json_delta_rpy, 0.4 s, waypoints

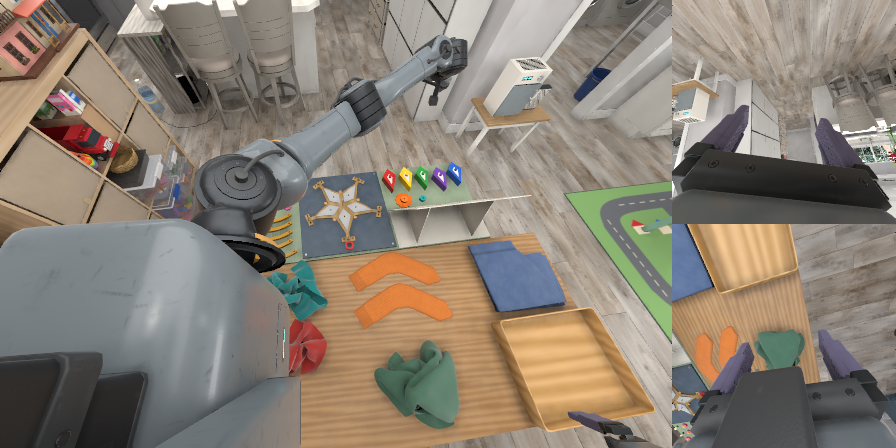R 628 -159 361, 14 2 -99, -2 -100 -2, 94. L 542 864 425, 4 67 -74, -93 29 21, 94. Base. Head 86 63. Camera 165 63 920, 3 45 -89, 100 -7 0

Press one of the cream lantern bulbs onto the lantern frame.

{"right": {"position": {"x": 0.0, "y": 0.2, "z": 0.2}}, "left": {"position": {"x": -133.1, "y": 83.0, "z": 0.9}, "rotation": {"roll": -0.5, "pitch": -4.5, "yaw": 22.1}}, "base": {"forward": 0.1, "left": -0.1, "turn_left": 0.0}}
